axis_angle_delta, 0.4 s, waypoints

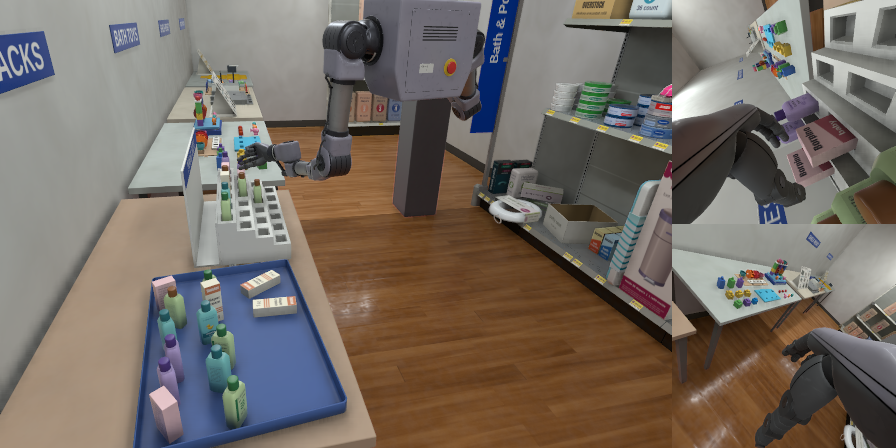R 433 -249 468, 0 0 -100, 100 0 0, 96, tips 15 -12 123, 26 105 124, 5 106 125, -16 106 122, -40 102 103. L 523 385 215, 28 90 -33, -95 30 0, 63, tips 15 -6 124, 24 -84 125, 5 -84 126, -12 -41 62, -27 -38 56. Base. Camera -1017 868 742, 77 -46 -44, -50 -86 3

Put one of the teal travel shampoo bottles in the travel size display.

right position: 0.0 0.0 0.0
left position: -9.4 7.9 5.2; rotation: -0.78 -0.09 0.61 25.0; gripper: 6.1; thumb: 0.0 -0.2 0.0; index: 0.0 0.0 0.0; middle: 0.0 0.0 0.0; ring: 0.0 0.1 0.4; little: 0.0 0.0 0.2
